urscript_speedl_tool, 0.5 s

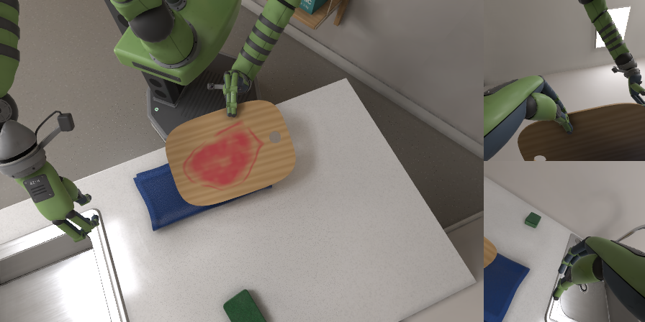R -315 603 118, 0 100 0, 36 0 -93, 32, tips 15 18 147, 23 65 144, 6 65 143. L -35 660 363, -3 -19 -98, -1 98 -19, 2, tips 12 -27 146, 16 -44 143, 6 -44 142. Camera 777, -1 94 34, 100 1 0

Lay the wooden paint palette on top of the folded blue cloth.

speedl(in_tool([-0.001, 0.000, 0.000, 0.00, 0.00, 0.00]), a=5) # right
rq_move(186) # right
set_thumb([0.000, 0.000, 0.000]) # right
set_index([0.000, 0.000, 0.000]) # right
set_middle([0.000, 0.000, 0.000]) # right
speedl(in_tool([0.121, 0.095, 0.053, 0.00, -0.02, 0.00]), a=5) # left
rq_move(255) # left
set_thumb([-0.005, 0.000, 0.000]) # left
set_index([0.000, 0.000, 0.000]) # left
set_middle([0.000, 0.000, 0.000]) # left
